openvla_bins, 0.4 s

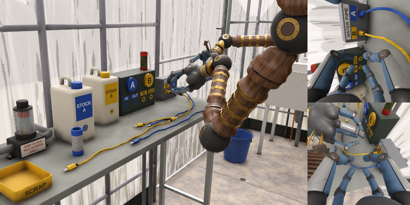R 228 -144 1592, -63 72 -28, -18 22 96, 43, tips 0 -31 179, 32 0 179, 1 31 178, -31 0 179. L 105 -88 1494, -71 30 64, 68 51 52, 44, tips 0 32 179, 32 0 179, 0 -32 179, -32 0 179. Base. Camera 462, 2 -96 -29

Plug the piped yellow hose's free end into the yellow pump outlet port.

94 160 71 168 113 124 56 128 128 128 128 128 128 128 128 128 128 128 128 87 162 78 93 158 93 58 128 128 128 128 128 128 128 128 128 128 128 128 128 128 128
